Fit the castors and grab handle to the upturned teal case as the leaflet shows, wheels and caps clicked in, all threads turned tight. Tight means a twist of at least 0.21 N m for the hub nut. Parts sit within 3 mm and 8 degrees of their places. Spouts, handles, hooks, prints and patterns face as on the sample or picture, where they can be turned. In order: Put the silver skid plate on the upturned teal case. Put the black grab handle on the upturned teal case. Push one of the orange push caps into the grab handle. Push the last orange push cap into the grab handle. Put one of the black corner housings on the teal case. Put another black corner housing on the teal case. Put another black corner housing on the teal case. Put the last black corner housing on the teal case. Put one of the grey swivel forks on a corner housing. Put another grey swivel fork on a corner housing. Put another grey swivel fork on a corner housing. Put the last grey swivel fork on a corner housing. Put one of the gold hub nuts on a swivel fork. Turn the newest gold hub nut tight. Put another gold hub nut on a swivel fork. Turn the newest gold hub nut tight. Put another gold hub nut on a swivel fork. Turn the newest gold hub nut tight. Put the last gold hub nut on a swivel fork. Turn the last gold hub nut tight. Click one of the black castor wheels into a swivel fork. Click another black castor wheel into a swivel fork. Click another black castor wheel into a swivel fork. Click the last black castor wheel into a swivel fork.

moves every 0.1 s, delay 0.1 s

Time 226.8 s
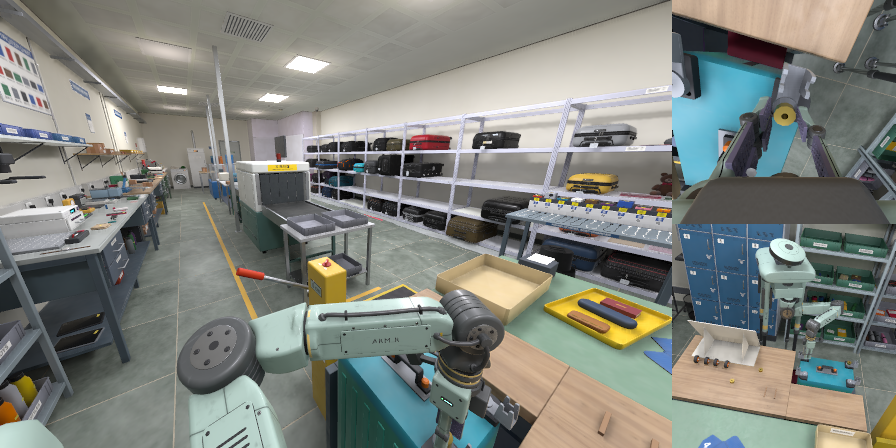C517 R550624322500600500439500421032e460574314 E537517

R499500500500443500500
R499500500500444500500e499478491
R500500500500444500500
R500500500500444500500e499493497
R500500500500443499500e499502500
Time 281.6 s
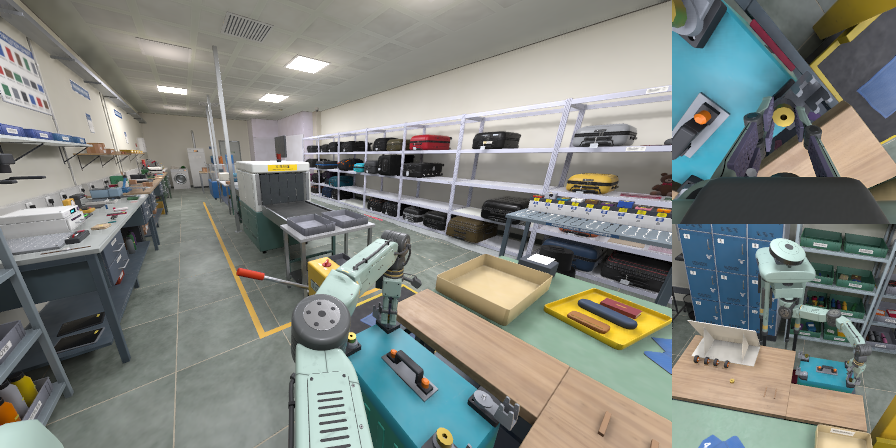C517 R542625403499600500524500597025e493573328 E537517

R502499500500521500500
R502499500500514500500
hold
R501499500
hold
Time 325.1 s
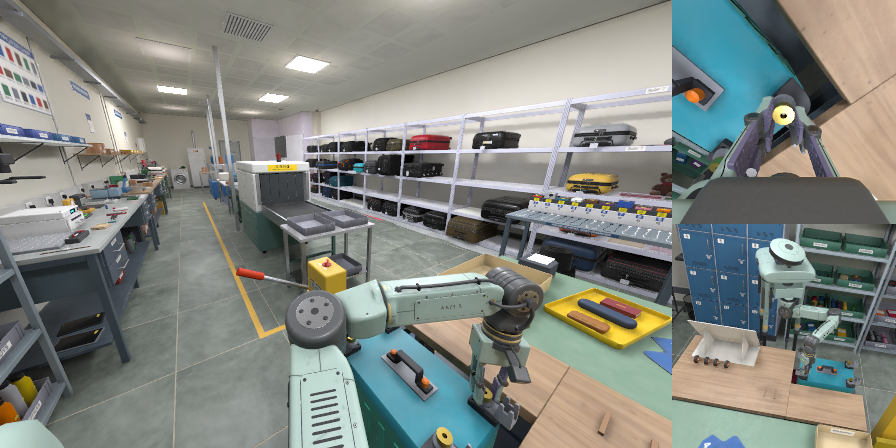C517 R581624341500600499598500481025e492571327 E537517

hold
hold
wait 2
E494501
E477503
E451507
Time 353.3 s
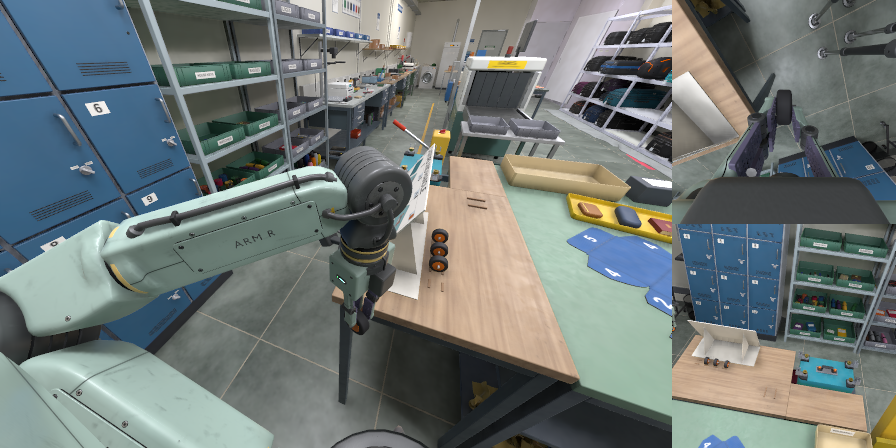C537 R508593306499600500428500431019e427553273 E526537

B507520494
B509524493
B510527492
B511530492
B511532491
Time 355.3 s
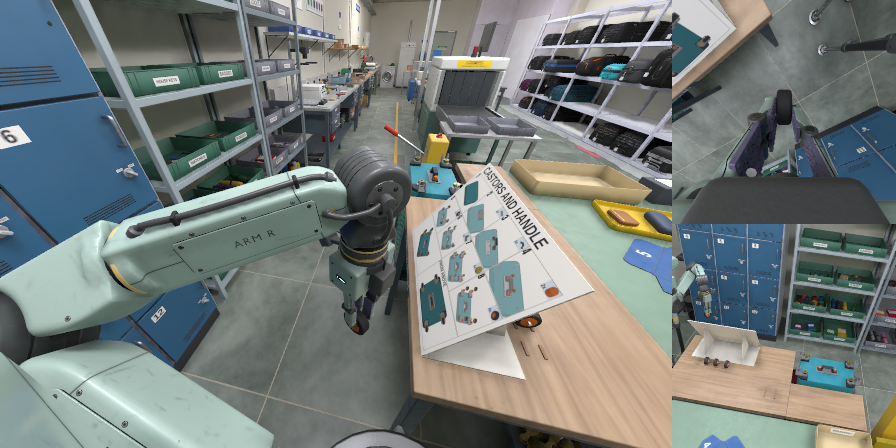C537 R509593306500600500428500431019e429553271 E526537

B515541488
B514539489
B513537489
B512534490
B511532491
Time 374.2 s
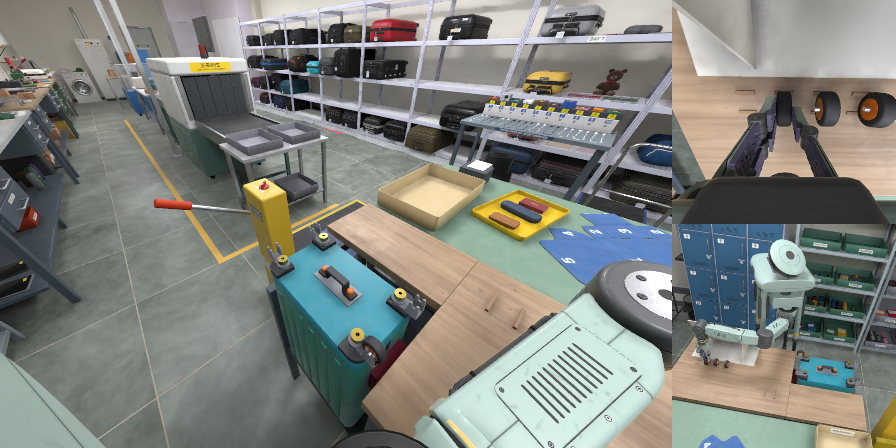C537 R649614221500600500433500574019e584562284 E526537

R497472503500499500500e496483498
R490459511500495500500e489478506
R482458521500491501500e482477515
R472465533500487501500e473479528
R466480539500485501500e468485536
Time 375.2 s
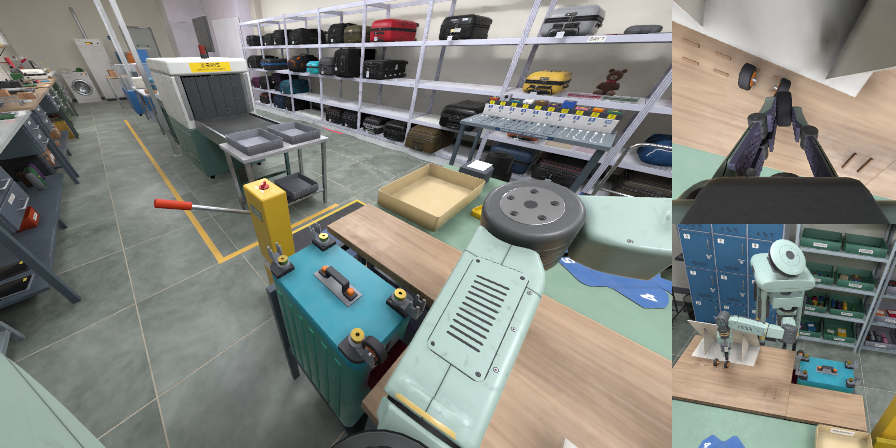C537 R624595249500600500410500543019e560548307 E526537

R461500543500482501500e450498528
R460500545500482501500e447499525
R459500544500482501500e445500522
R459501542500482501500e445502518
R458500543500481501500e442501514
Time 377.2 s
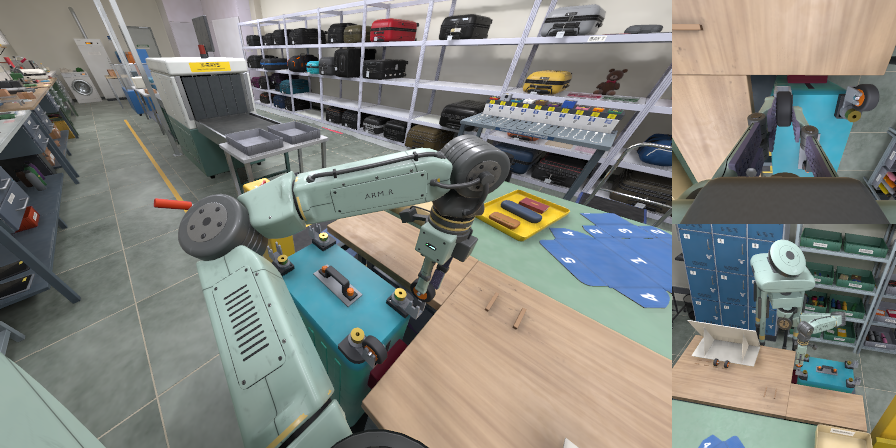C537 R545596324499600500426500433019e459557315 E526537

hold
R500500500
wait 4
R501507500
R502513500
R501516500
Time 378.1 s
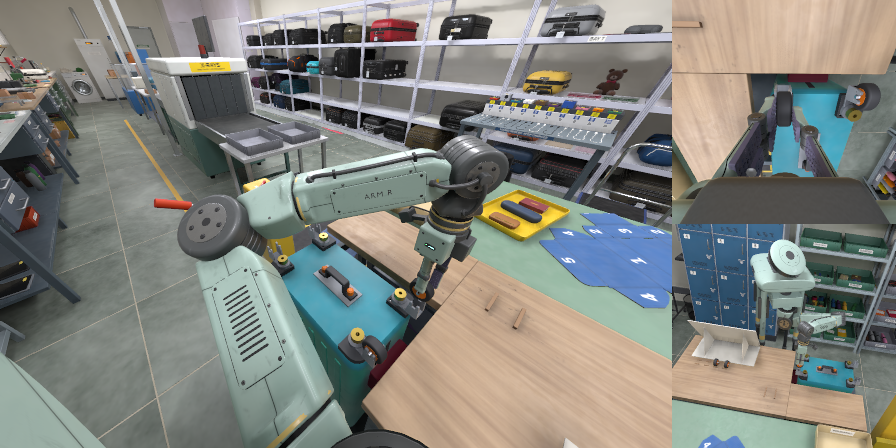C537 R545596324499600500425500433019e459558315 E526537

R500514500
R500513500
R500513500e497505500
R500513500e497505500
R499512500e497505500
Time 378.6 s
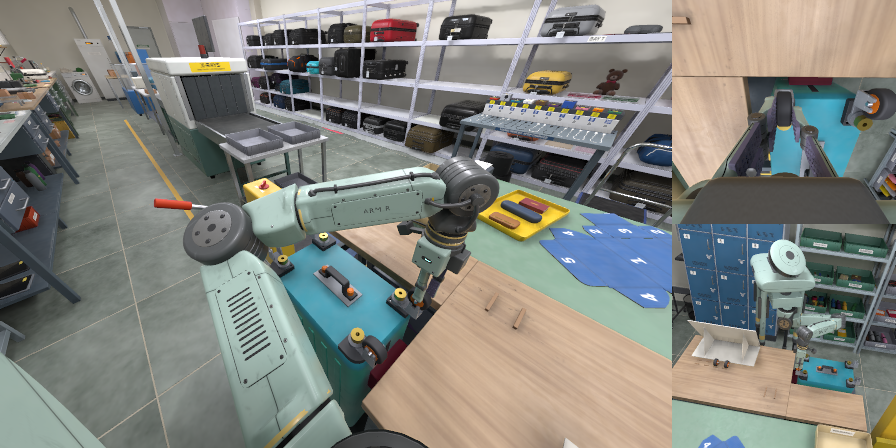C537 R546604324499600500425500433019e458562316 E526537

R500511500e497504500
R500509501
R500508500
R500510500
R500513500
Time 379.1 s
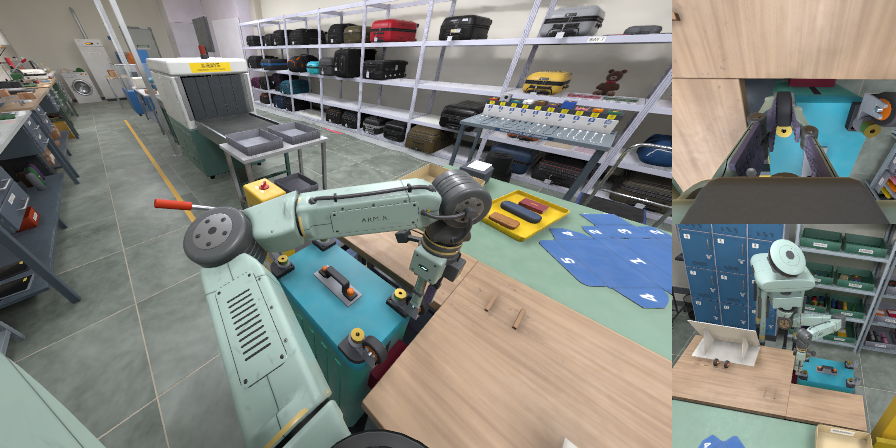C537 R546609324499600500425500433019e457564317 E526537

R500516500
hold
R500517500499500500500
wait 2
R500512500
R500507500
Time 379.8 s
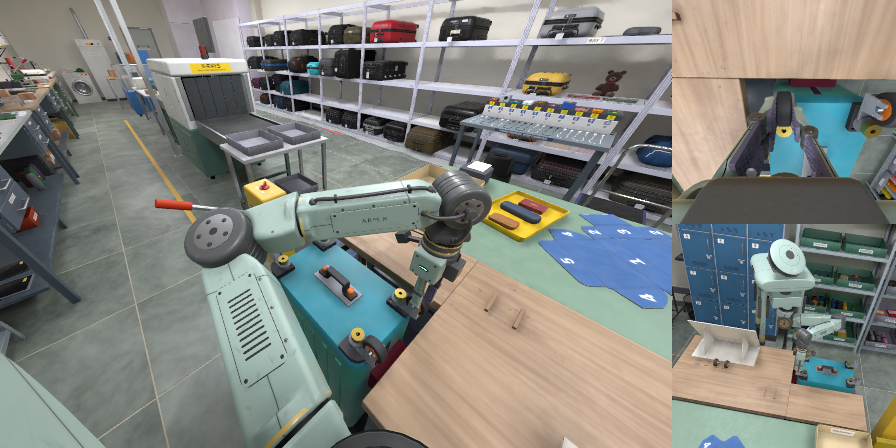C537 R546609325500600501426500433019e458564317 E526537

R500502500
R500499500
R500498500
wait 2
R500499500
R500500500499500500511
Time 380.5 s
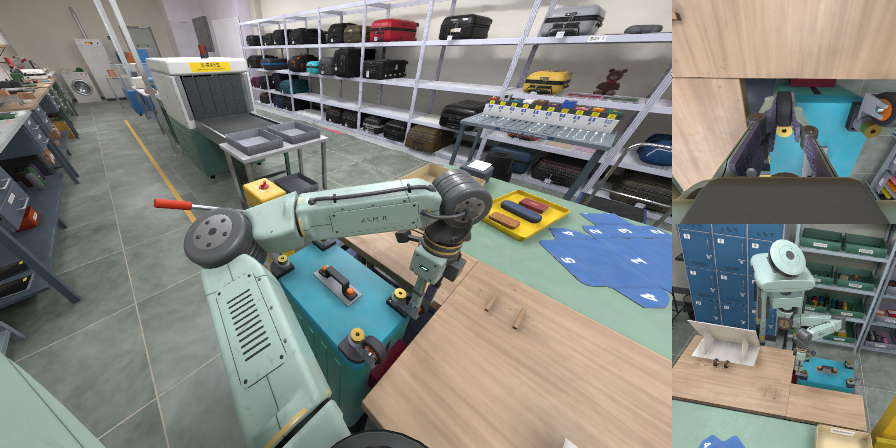C537 R546608324500600501426500433019e457564316 E526537

hold
hold
hold
hold
hold
R502488498e502491499
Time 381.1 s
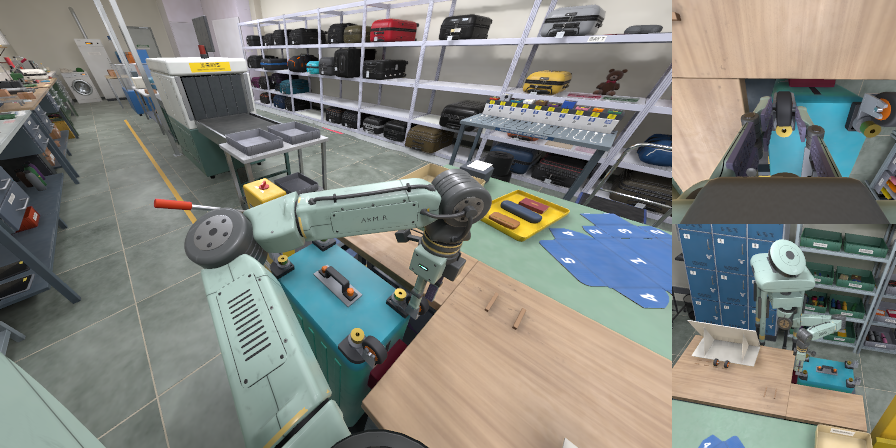C537 R546608324500600500426500433030e457564317 E526537

R506477495500502500508e507485500
R520477484500509500500e520485508
R534487473500515500500e533489516
R541495466500518500500e541490519
R542498464500519500500e545491518
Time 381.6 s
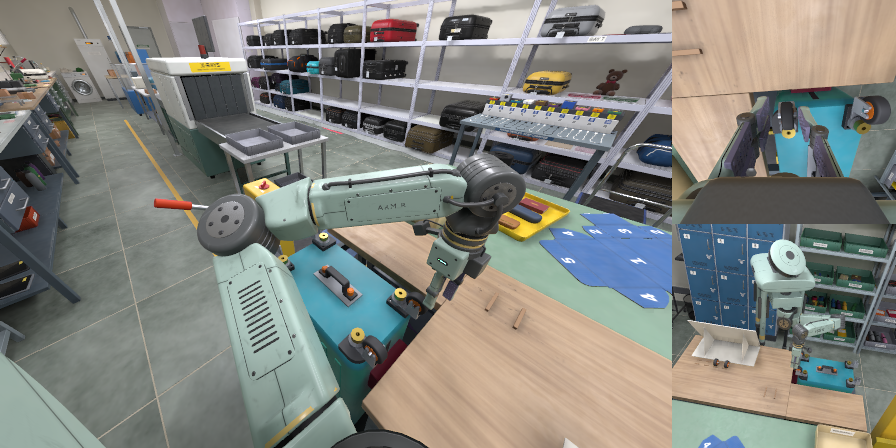C537 R553601318500600500419500442038e465559320 E526537

R542499465499519500500e548492516
R543500465499519500500e551493514
R543500465500519499500e553494511
R542501463500520499500e554495508
R541500464500519499500e554495504
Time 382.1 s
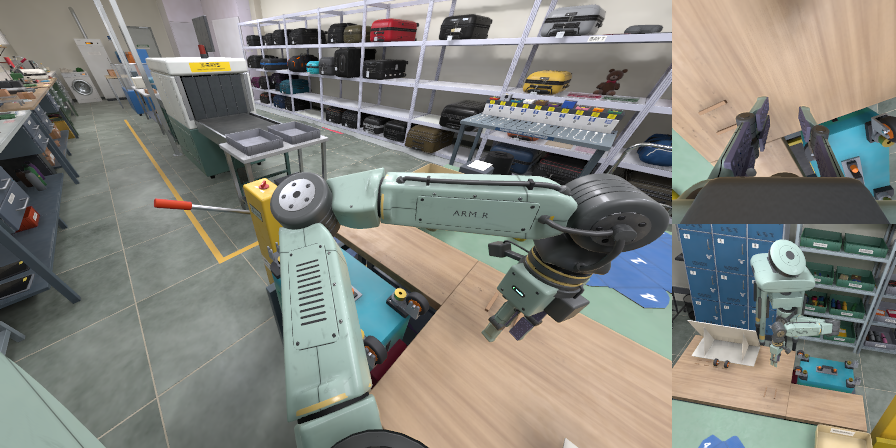C537 R573600301499600500405499470038e491554327 E526537

R541500463499519499500e556497501
R541500462499519500500e557497498
R539500462500519500500e555498494
R539500461500519499500e555498490
R539501460500519499500e554500487
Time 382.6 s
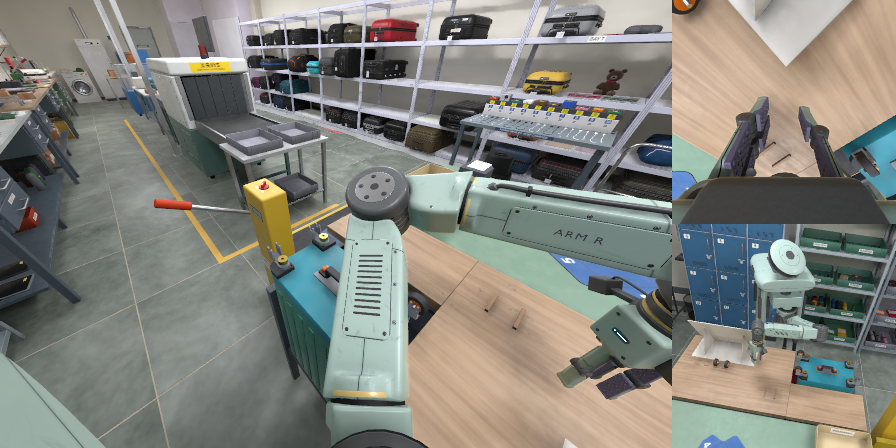C537 R596600280499600500400499507038e520552327 E526537

R539500460500519499500e553500483
R539500459500520499500e552501480
R538500459499519499500e550502477
R537501459499519499500e548503474
R536502460500519499500e545504472
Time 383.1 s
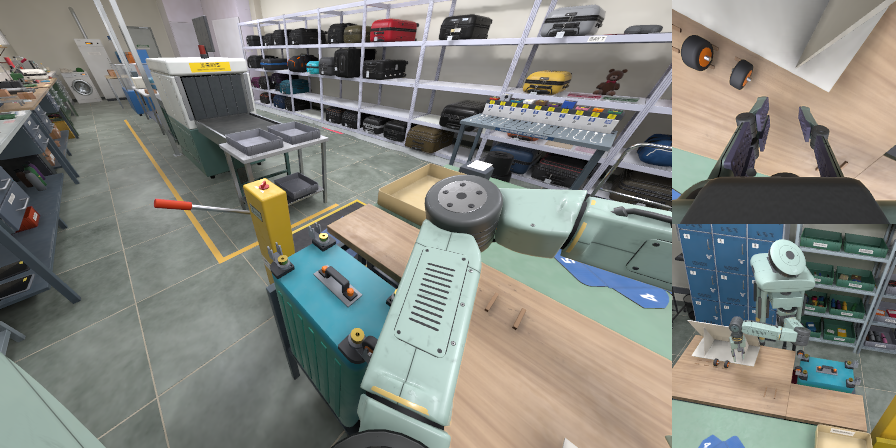C537 R616600259499600500409499541038e548552317 E526537

R536503460500519499500e543505469
R536506460500519499500e541507467
R535508461499518499500e538509467
R527511470499513499500e528509474
R517513483500508499500e516508485
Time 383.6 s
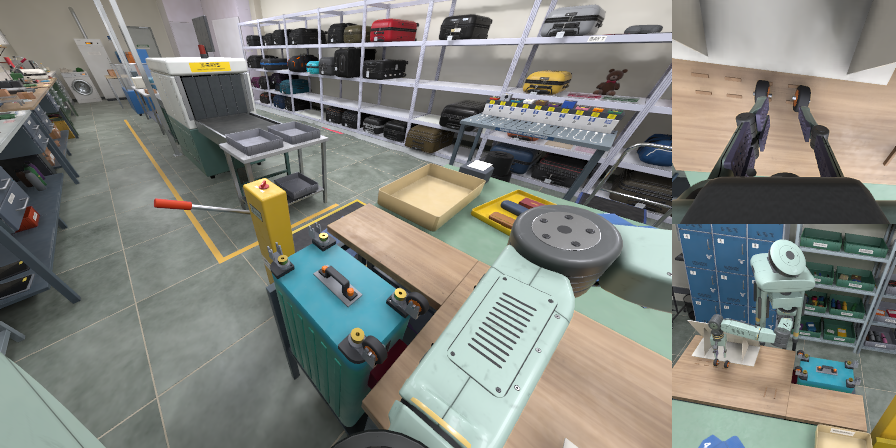C537 R634602237499600500427499569038e571555300 E526537

R508510493500504499500
R504505497
hold
hold
R500500501500501500500
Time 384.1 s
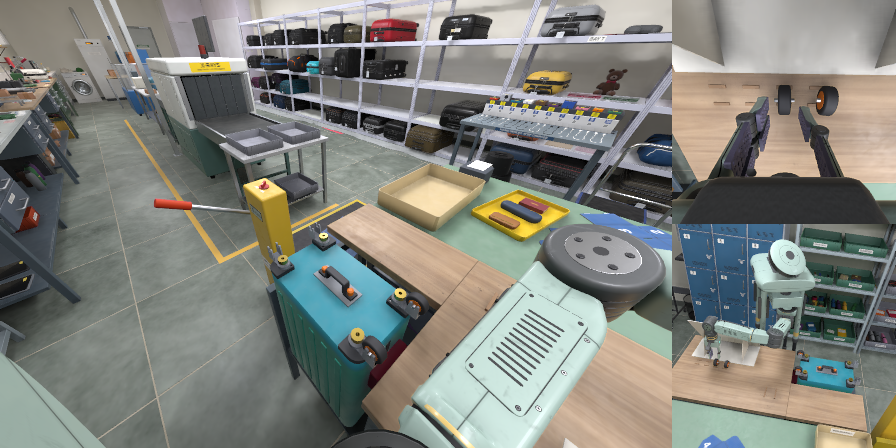C537 R639606232500600500433500574038e575557295 E526537

hold
hold
hold
hold
R499508500
R499516500
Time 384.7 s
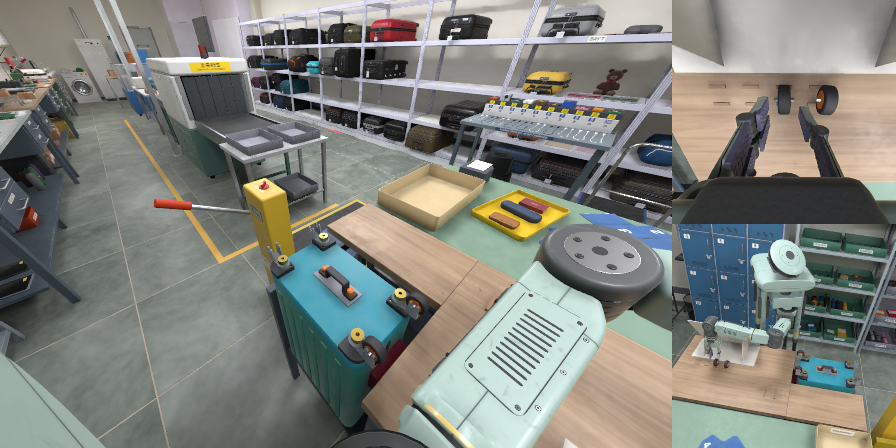C537 R639606232500600500434500575038e575557295 E526537

R500520500
R500517500500501500471
R500510500
R500506500
R500502500
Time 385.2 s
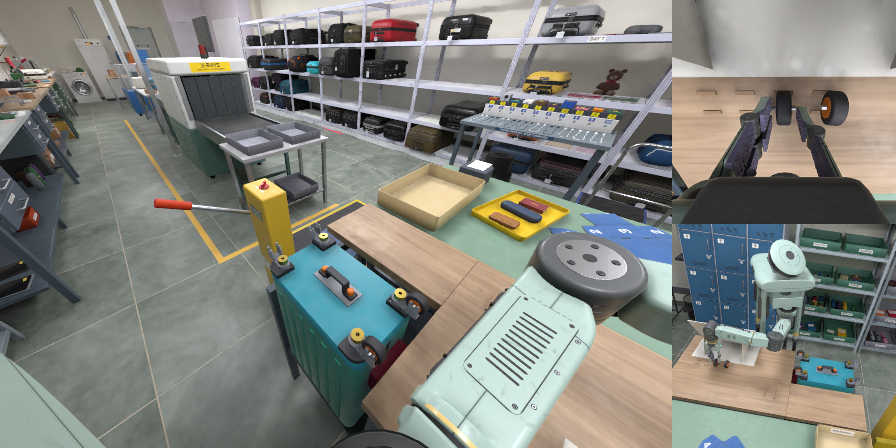C537 R639614232500600500434500575028e576562297 E526537

hold
hold
hold
hold
R499486501e497490499
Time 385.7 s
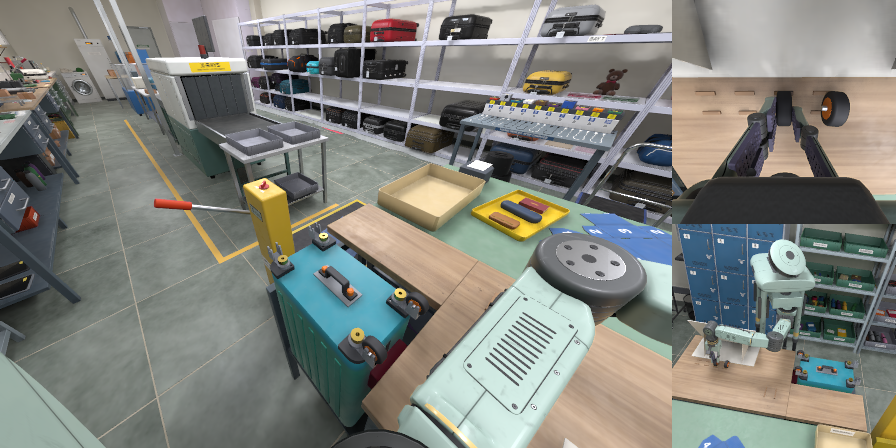C537 R639614232500600500434500575019e576562297 E526537

R498471503500499500500e495483499
R493457509500497500500e489478503
R486453516500495500500e483478509
R477460526500493500500e474480518
R469470534500491500500e467485526
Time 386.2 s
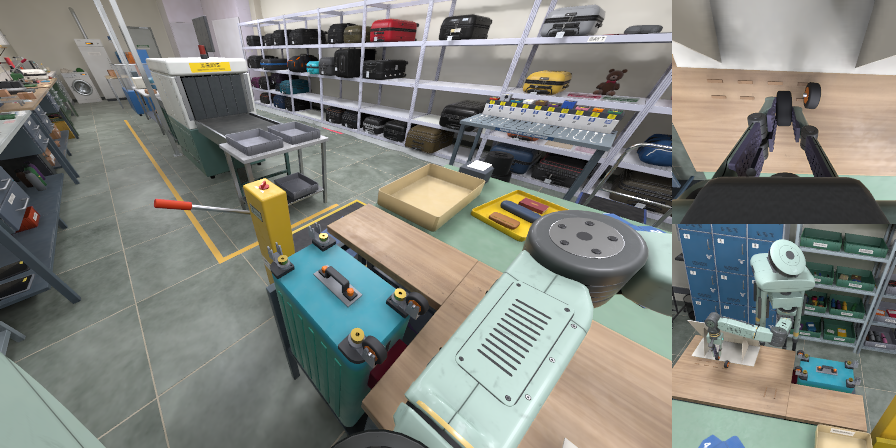C537 R636600236500600500431500573019e572554298 E526537

R464483541500489501500e460491532
R462493542500488501500e457496533
R461499543500488501500e453498532
R460500543500488501500e452502530
R460500542500488501500e451505527
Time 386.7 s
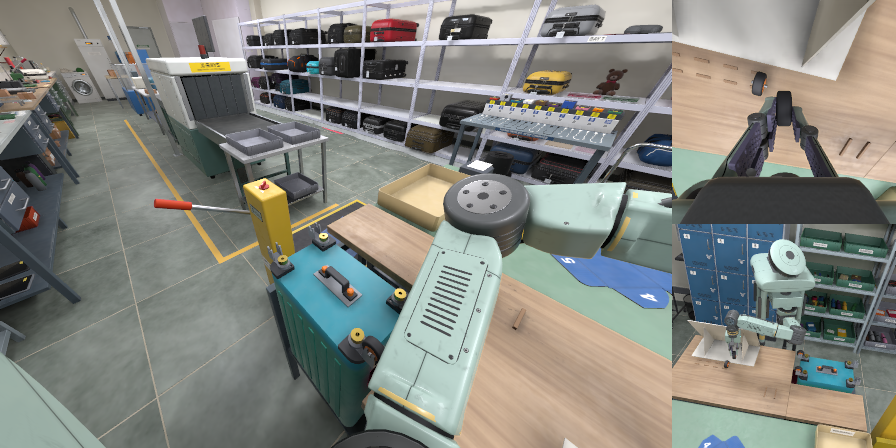C537 R616591258501600500418501557019e551549314 E526537

R459501543500487501500e448505524
R459501542500488501500e447505520
R460500541500488501500e447506516
R459500542500488501500e445507513
R459501542500488501500e445509510
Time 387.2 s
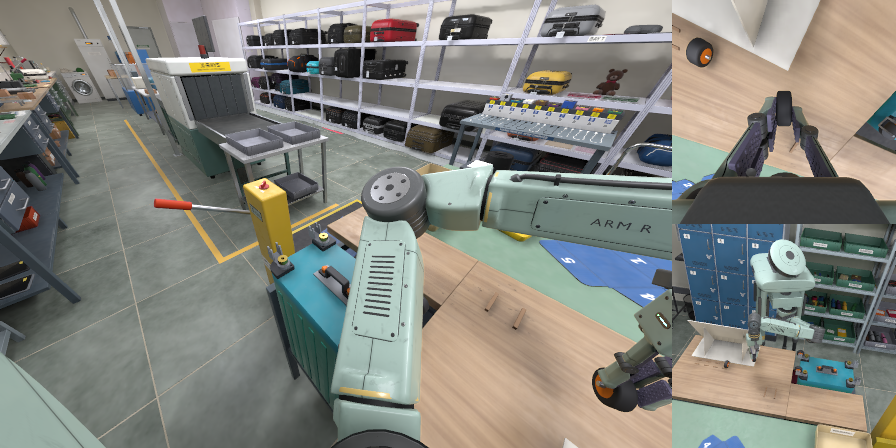C537 R596591280501600500407501538019e524552326 E526537

R458501543500488501500e445510506
R460500541500488501500e443501499
R460500541500488501500e441493492
R459500541500488501500e444497490
R459500541500488500500e449504489
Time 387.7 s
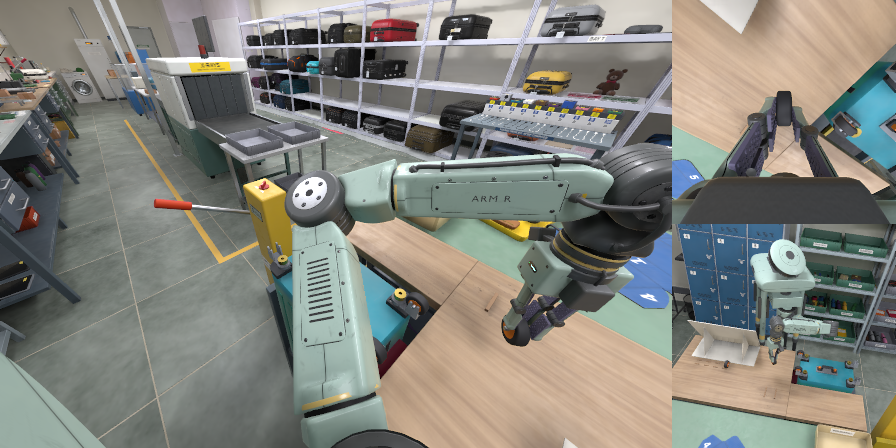C537 R574591301500600499401500517019e494554328 E526537

R459500541500488500500e448496482
R459500541501488501500e453494480
R460500540501488501500e460501482
R460500540501488500500e465509485
R459500542500488500500e466500480
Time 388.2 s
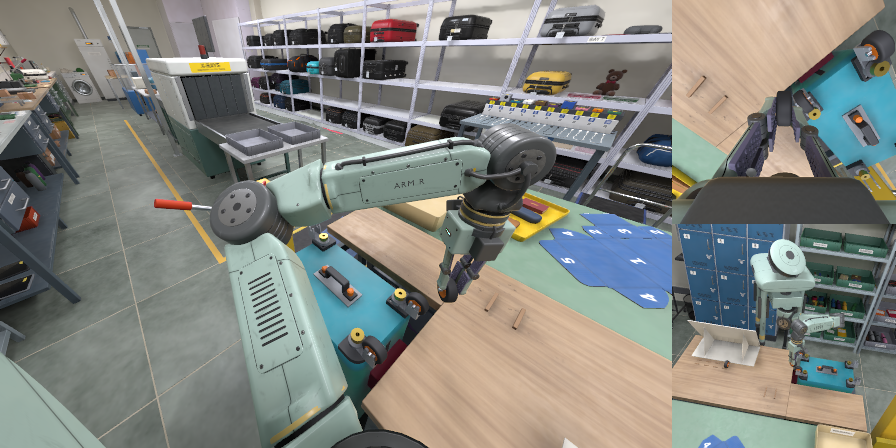C537 R553591323500600500400500495019e468554320 E526537

R459499540500488501500e470491477
R459499540501488501500e475494480
R459500541501488500500e479502485
R459501541500488500500e483506489
R460500541500488501500e487505491
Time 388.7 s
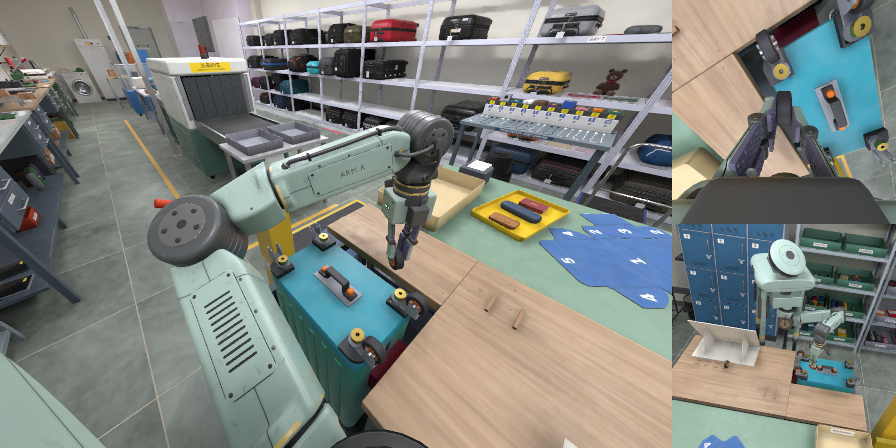C537 R532591344500600499403500474019e453555310 E526537

R459499541501488501500e489504492
R460500541501488501500e492503494
R459500541501488500500e495503497
R460500540501488500500e498502499
R459501541501488501500e501501501
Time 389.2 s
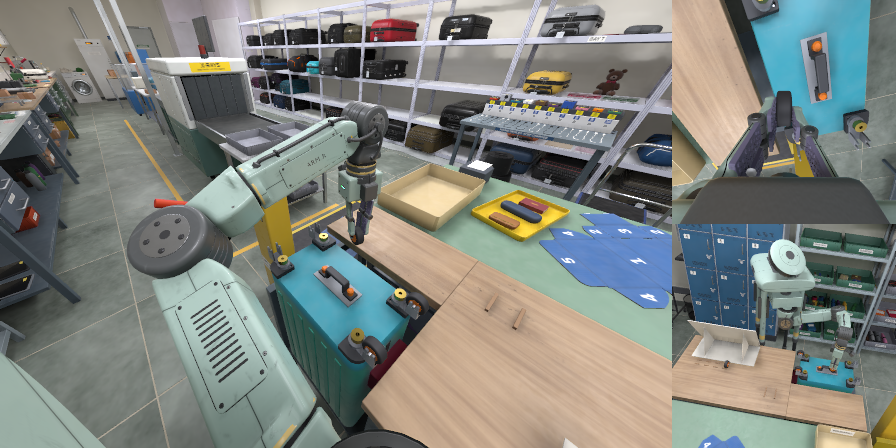C537 R511591365500600499411500454019e448557307 E526537

R461502541501489501500e504501504
R461502541501489500500e506501506
R460505541501488500500e508504509
R463507538501489501500e511504511
R472511531501491501500e510504510
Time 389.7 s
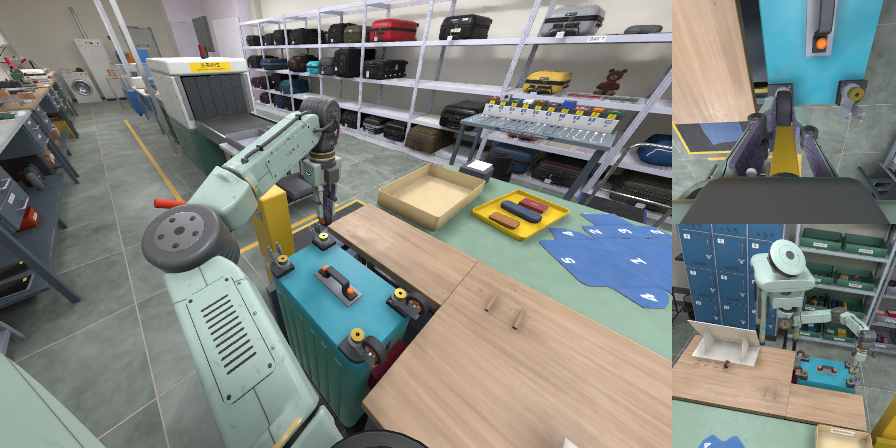C537 R492592384501600499422500438019e450558309 E526537

R482512521501494501500
R492509511
R497504505
R500501502500500500500
hold
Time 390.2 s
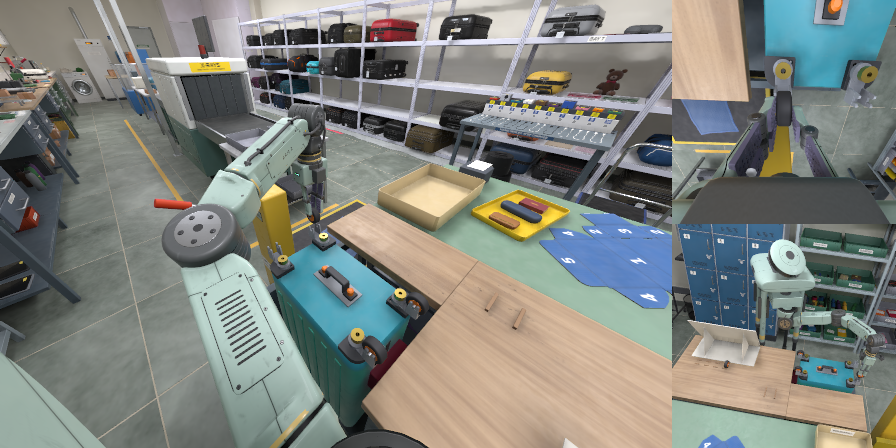C537 R483596394499600500428499431019e453560312 E526537

hold
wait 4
R500507500
R501514500
R500517500
R500515500
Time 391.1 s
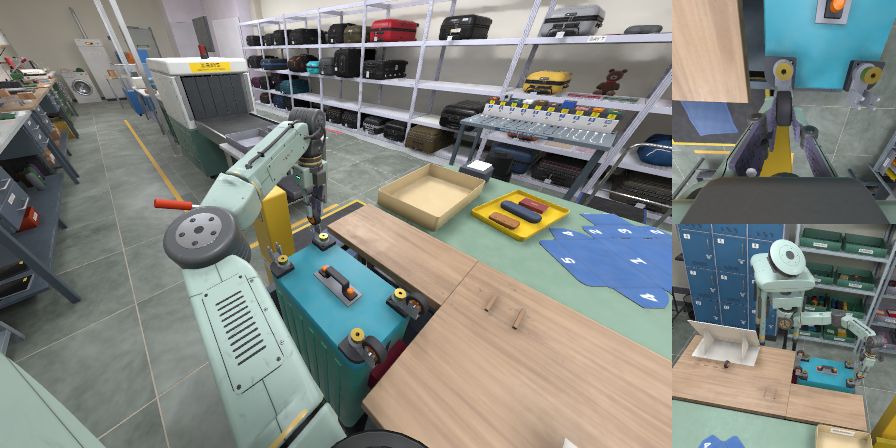C537 R483599394500600499428499431019e453562313 E526537

R500514500
R500514500
R500513500
R500511500e497503498
R500510500
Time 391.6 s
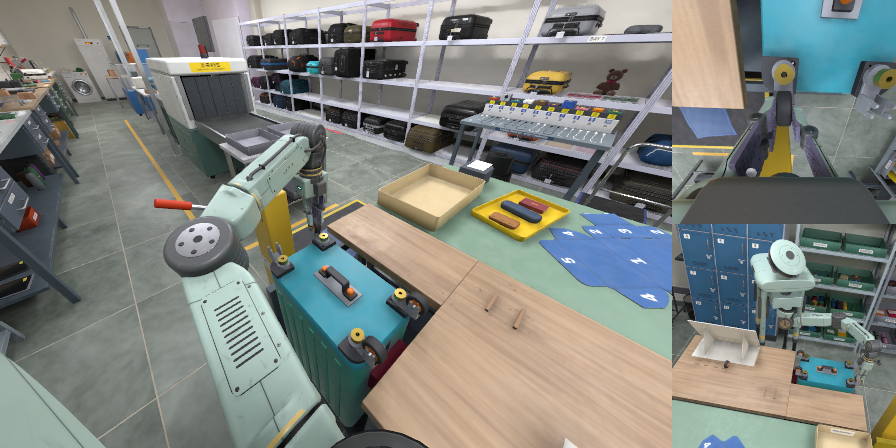C537 R483607394500600499428499431019e451566312 E526537

R500509500
R500511500
R500514500
R500518500
R500521500
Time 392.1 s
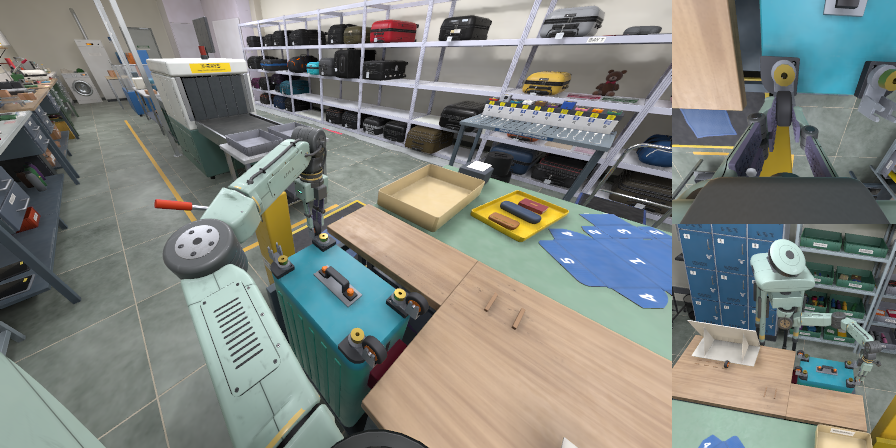C537 R483609395499600500428500431019e451567313 E526537

R500522500
hold
hold
R500516500
R500510500
R500504500
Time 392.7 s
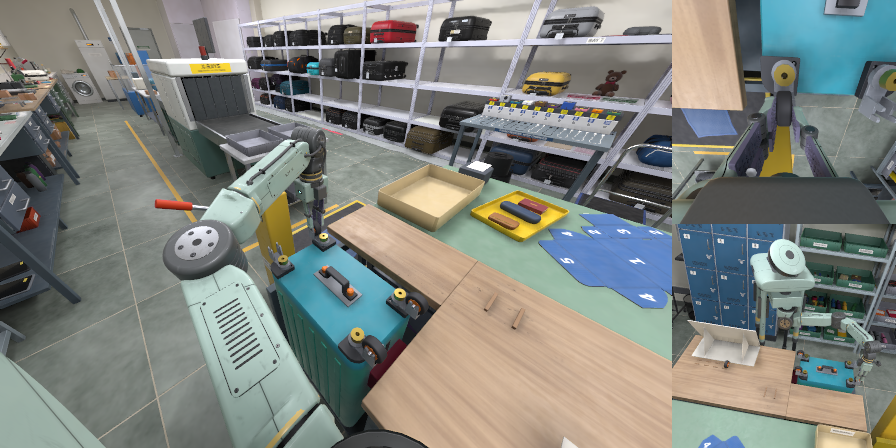C537 R483609395500600501428500431019e450567313 E526537

R500499500
R500498500
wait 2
R500499500
R500500500499500500511e501497499
hold
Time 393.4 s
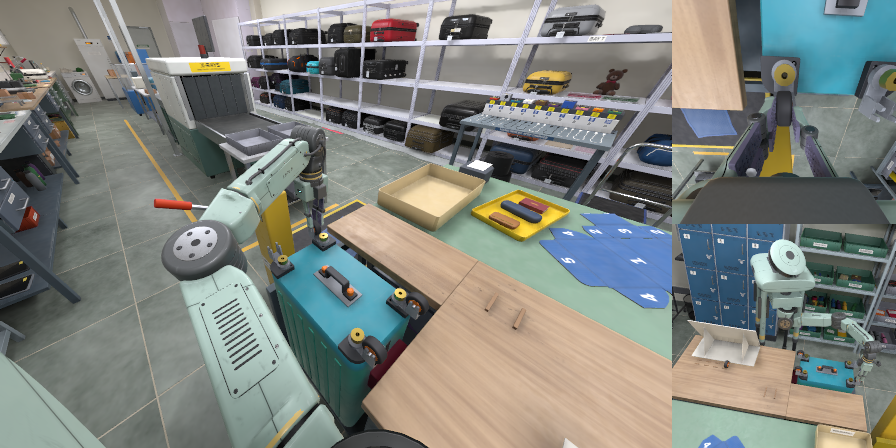C537 R483609394500600500428500431019e450567312 E526537

hold
hold
hold
hold
R502488498500501500500
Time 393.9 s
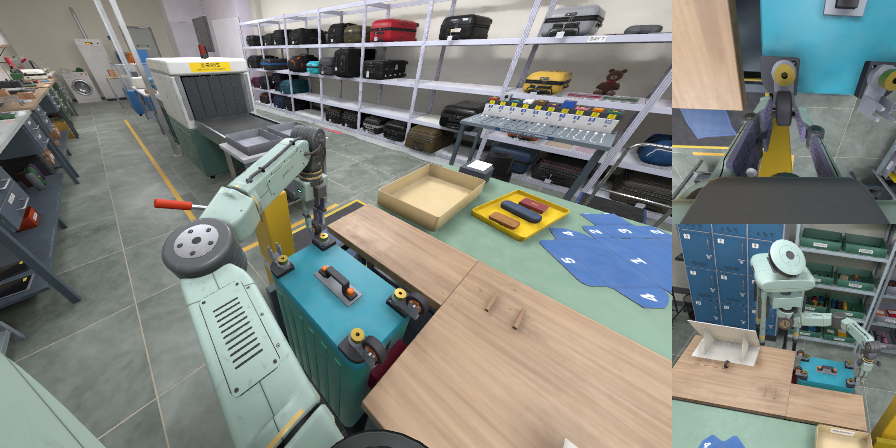C537 R483608394500600500428500431030e451566312 E526537

R506477493500502500508
R519477480500506500500e496488493
R532486468500511500500e490491488
R539494461500513500500e489496489
R540497459500513500500e491489488
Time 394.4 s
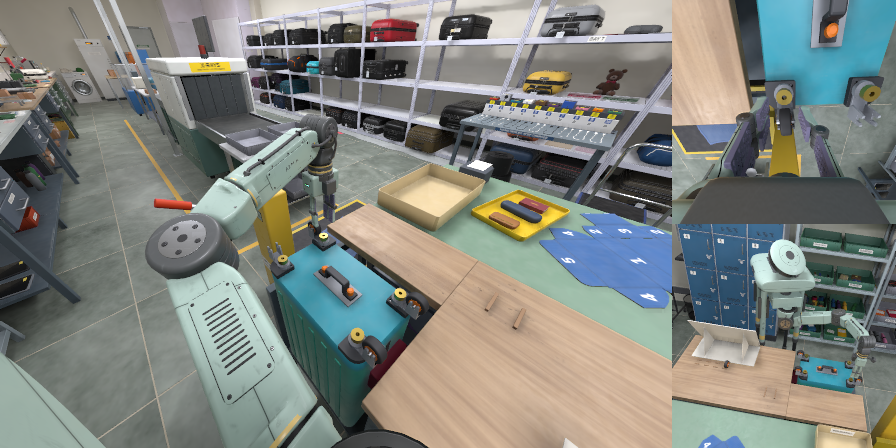C537 R490601387500600500422500437038e449562310 E526537

R541499458499514500500e494486489
R541500458499514500500e497487492
R541501458499514499500e500493497
R542501458499513499500e502496500
R541500459499513499500e504498503
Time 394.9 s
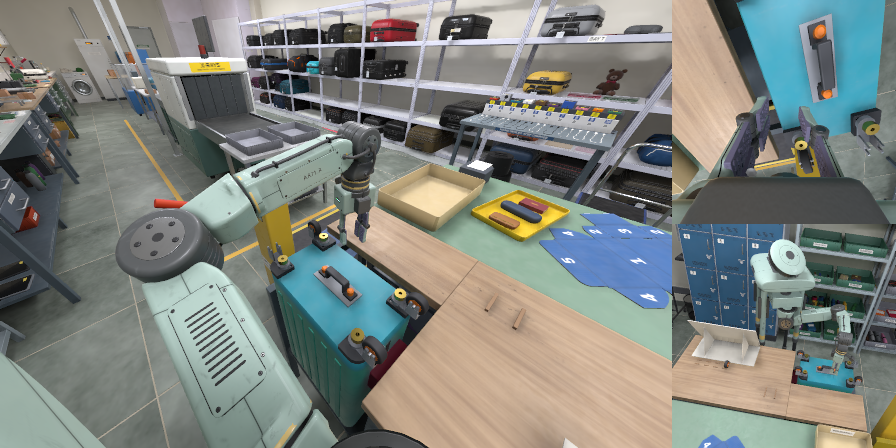C537 R512600363499600500408499460038e446557305 E526537

R541500459499514499500e507499506
R541500459499514499500e511498509
R540500460499513500500e512497510
R542500459500514500500e517495513
R541500459499513500500e519495514
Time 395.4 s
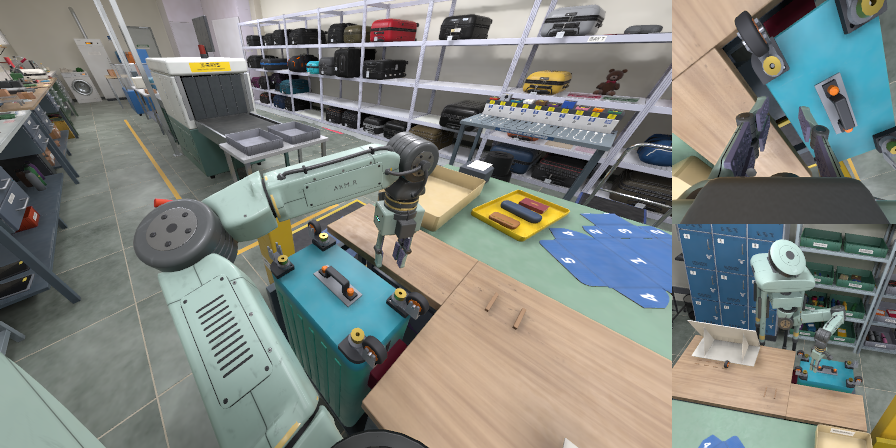C537 R531600344499600500402500481038e450555308 E526537

R541500459499514499500
R541500458499514499500
R541501459499513499500
R541500459499513500500
R541500459500514500500
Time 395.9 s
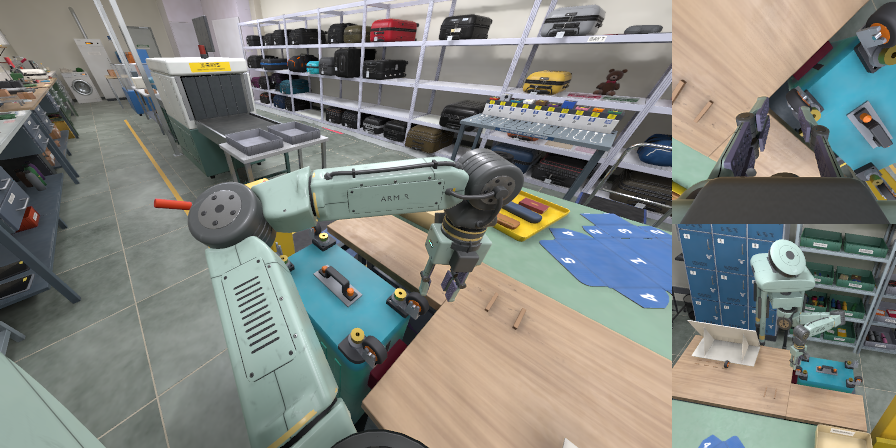C537 R554600321500600500400500507038e463553316 E526537

R540500459500514500500e542491515
R540500459499513499500e544489512
R540500460499513499500e546490510
R540500460500514499500e552498512
R541500459500514499500
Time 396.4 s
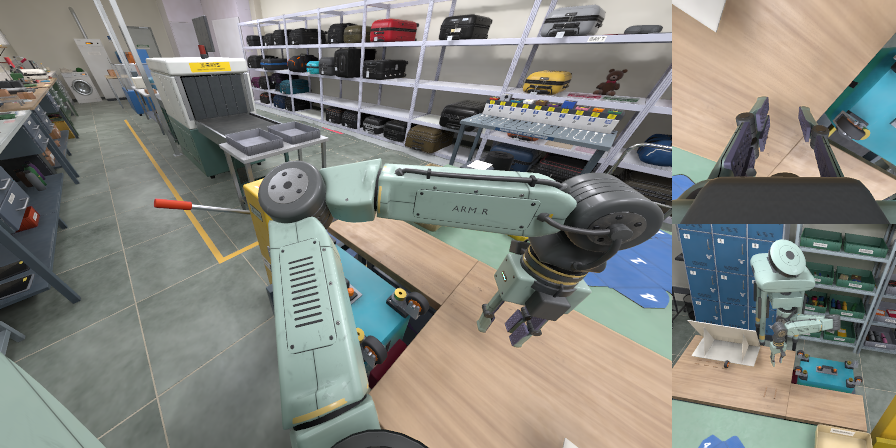C537 R575600300499600500405499531038e486548324 E526537

R541500460499513499500
R541500460499513500500e562510506
R541500459500513500500e563511502
R540501459500513499500e559504494
R540500458500514499500e556498488
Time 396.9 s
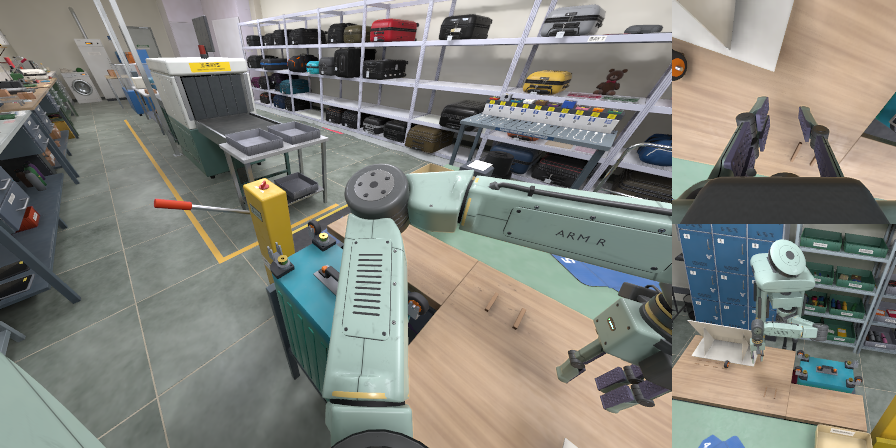C537 R593600281499600500414499550038e517551327 E526537

R540500459499514499500e555497483
R540502461500513500500e552499481
R540503460500513499500e551500477
R539505460500513499500e549503475
R538507462500513499500e545505474
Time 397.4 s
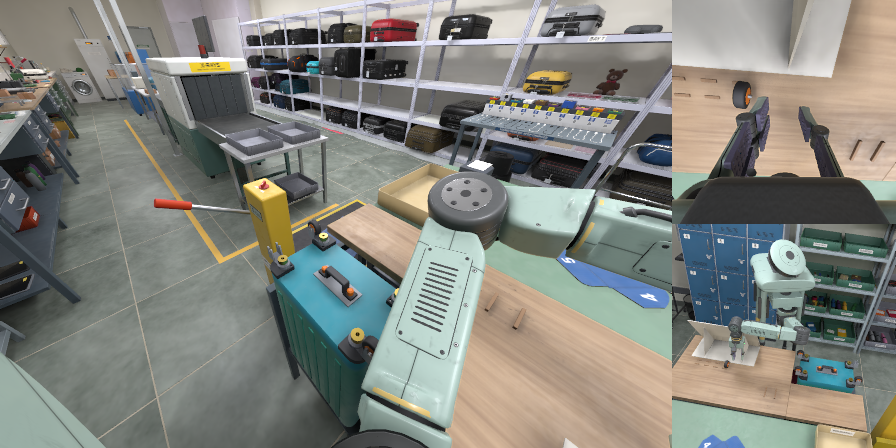C537 R616601257499600500430499571038e546550317 E526537

R529511471500510499500e534507480
R519513482499506499500e520507488
R509510492499503499500
R504505498
hold
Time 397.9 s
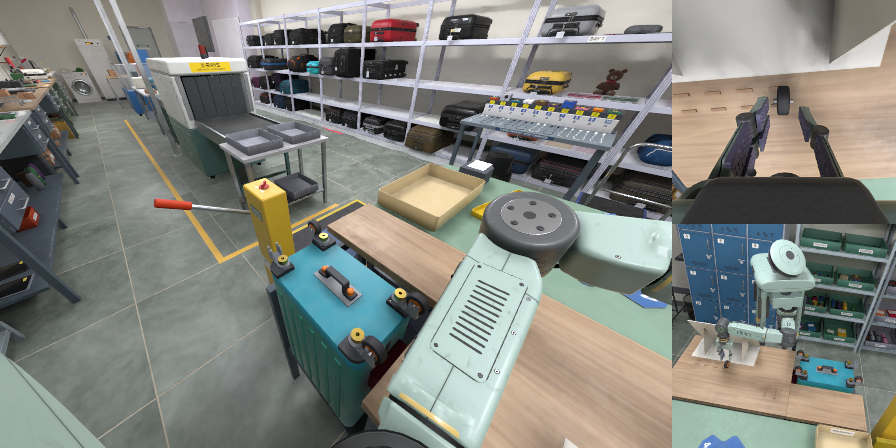C537 R627606246499600500440500580038e562553308 E526537

R500500500
hold
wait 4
R500508500500501500500
R500517500
R500520500
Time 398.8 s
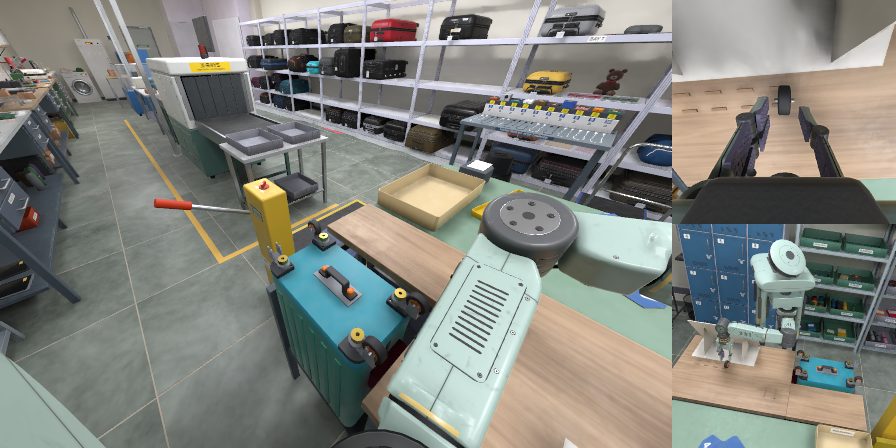C537 R627607246500600500440500580038e562554308 E526537

R500517500500500500471
R500511500
R500506500
hold
R500500500
